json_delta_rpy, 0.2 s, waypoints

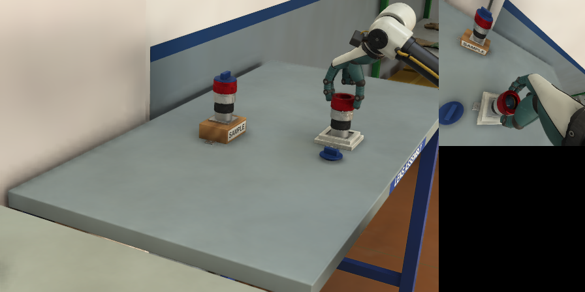R 539 -421 106, -1 -1 -100, 94 -35 -1, 59, tips 15 9 124, 24 84 125, 6 84 126, -10 41 64, -22 40 58. Base. Camera 53 1069 575, 44 -82 -36, -87 -49 4

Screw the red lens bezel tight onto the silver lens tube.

{"arm": {"position": {"x": -0.1, "y": 0.1, "z": 0.4}, "rotation": {"roll": 0.3, "pitch": -0.7, "yaw": 26.0}, "thumb": {"thumb_x": 0.0, "thumb_y": 0.7, "thumb_z": 0.0}, "index": {"index_x": 0.0, "index_y": 0.6, "index_z": 0.0}, "middle": {"middle_x": 0.0, "middle_y": -0.2, "middle_z": 0.0}, "ring": {"ring_x": -0.1, "ring_y": -0.2, "ring_z": -0.2}, "little": {"little_x": 0.2, "little_y": -0.1, "little_z": 0.2}}, "base": {"forward": -0.2, "left": 0.4, "turn_left": -0.1}}
